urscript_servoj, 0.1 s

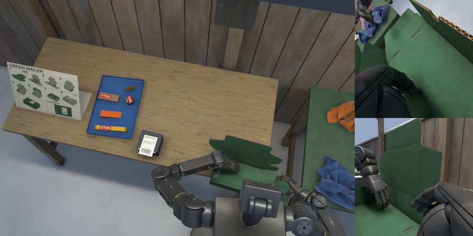R joints -49 49 14 124 -52 34 128, 329 -211 894, 4 76 -64, 89 27 37, 58, tips 13 4 105, 18 75 105, 3 75 105, -10 75 102, -23 75 92. L joints 43 36 -73 112 -123 61 150, 419 30 820, 13 11 -99, 7 99 12, 40, tips 12 -13 105, 18 -66 105, 4 -66 105, -11 -66 102, -23 -67 92. Torso joints 754. Base. Camera -121 225 2594, 43 6 -90, 8 -100 -2
servoj([-0.8625, 0.8594, 0.2397, 2.1727, -0.8992, 0.5877, 2.2308]) # right
rq_move(71) # right
set_thumb([0.013, 0.004, 0.105]) # right
set_index([0.018, 0.075, 0.105]) # right
set_middle([0.003, 0.075, 0.105]) # right
set_ring([-0.010, 0.075, 0.102]) # right
set_little([-0.023, 0.075, 0.092]) # right
servoj([0.7499, 0.6307, -1.2699, 1.9564, -2.1428, 1.0647, 2.6264]) # left
rq_move(130) # left
set_thumb([0.012, -0.013, 0.105]) # left
set_index([0.018, -0.066, 0.105]) # left
set_middle([0.004, -0.066, 0.105]) # left
set_ring([-0.011, -0.066, 0.102]) # left
set_little([-0.023, -0.067, 0.092]) # left
set_torso([0.754])
set_base([0.000, 0.000, 0.0000])

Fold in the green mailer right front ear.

servoj([-1.0519, 0.6777, 0.3484, 2.2015, -0.7930, 0.6050, 2.2299]) # right
set_thumb([0.013, 0.005, 0.105]) # right
set_middle([0.003, 0.074, 0.105]) # right
set_little([-0.023, 0.076, 0.091]) # right
servoj([0.7375, 0.6262, -1.2728, 1.9309, -2.1489, 1.0441, 2.6072]) # left
set_thumb([0.013, -0.014, 0.105]) # left
set_ring([-0.011, -0.067, 0.102]) # left
set_base([0.000, 0.000, -0.0001])
